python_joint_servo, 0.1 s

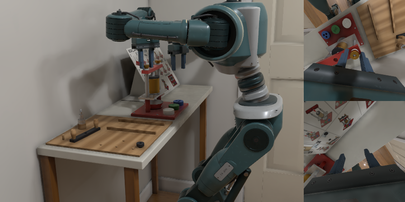R joints 107 85 -110 122 -90 87 -114, 348 -370 152, 0 0 -100, -48 -88 0, 59. L joints 95 17 -84 105 -83 96 50, 378 2 222, 0 0 -100, 63 78 0, 35. Torso joints 354. Base. Camera -170 1353 455, 35 -90 -26, -93 -36 -3
right.servo_j([1.872, 1.477, -1.918, 2.135, -1.576, 1.513, -1.988])
right.gripper.move(0.059)
left.servo_j([1.662, 0.292, -1.473, 1.827, -1.452, 1.669, 0.865])
left.gripper.move(0.035)
torso.move(0.354)
base.move(0.000, 0.000, 0.000)

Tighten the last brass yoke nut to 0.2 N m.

left.servo_j([1.677, 0.294, -1.489, 1.826, -1.441, 1.655, 1.334])
